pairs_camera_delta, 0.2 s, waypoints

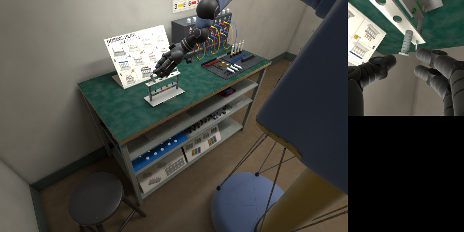R -79 -236 938, -72 44 53, 1 78 -63, 30, tips 0 -27 176, 15 25 178, -15 25 178. Base. Camera 1474, -1 -73 -68

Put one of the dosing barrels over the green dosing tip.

position x=-4 y=-7 z=-7 rotation rx=+1.6 ry=+4.3 rz=-8.3 grip=+1 thumb thumb_x=+0 thumb_y=+0 thumb_z=+0 index index_x=+0 index_y=+0 index_z=+0 middle middle_x=+0 middle_y=+0 middle_z=+0 | base forward=+0 left=+0 turn_left=+0.0
